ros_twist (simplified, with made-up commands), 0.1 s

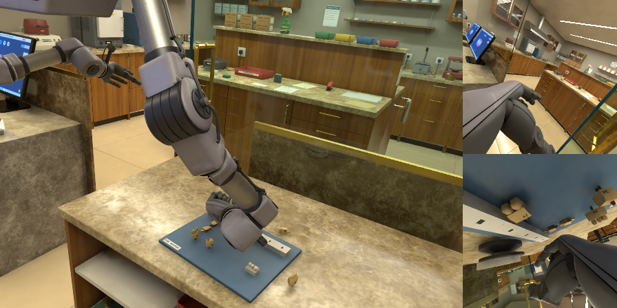R 264 -356 96, 93 30 21, -11 77 -63, 18, tips 15 23 124, 23 70 125, 5 43 75, -11 40 66, -27 38 59. L 422 217 310, 80 -37 -47, -43 -90 -3, 96, tips 15 12 123, 26 -105 124, 5 -106 125, -16 -106 122, -40 -102 103. Base. Camera -473 -778 580, 79 47 -39, 54 -84 9

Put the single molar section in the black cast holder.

right_twist: {linear: {x: -0.012, y: 0.004, z: 0.017}, angular: {x: -0.33, y: -0.38, z: 0.30}}
right_gripper: {position: 0.029}
right_thumb: {thumb_x: 0.000, thumb_y: 0.000, thumb_z: 0.000}
right_index: {index_x: 0.000, index_y: 0.000, index_z: 0.000}
right_middle: {middle_x: 0.000, middle_y: 0.000, middle_z: 0.000}
right_ring: {ring_x: 0.000, ring_y: 0.000, ring_z: 0.000}
right_little: {little_x: 0.000, little_y: 0.000, little_z: 0.000}
left_twist: {linear: {x: 0.000, y: 0.000, z: 0.000}, angular: {x: 0.00, y: 0.00, z: 0.00}}
left_gripper: {position: 0.096}
left_thumb: {thumb_x: 0.000, thumb_y: 0.000, thumb_z: 0.000}
left_index: {index_x: 0.000, index_y: 0.000, index_z: 0.000}
left_middle: {middle_x: 0.000, middle_y: 0.000, middle_z: 0.000}
left_ring: {ring_x: 0.000, ring_y: 0.000, ring_z: 0.000}
left_little: {little_x: 0.000, little_y: 0.000, little_z: 0.000}
cmd_vel: {linear: {x: 0.000, y: 0.000}, angular: {z: 0.00}}
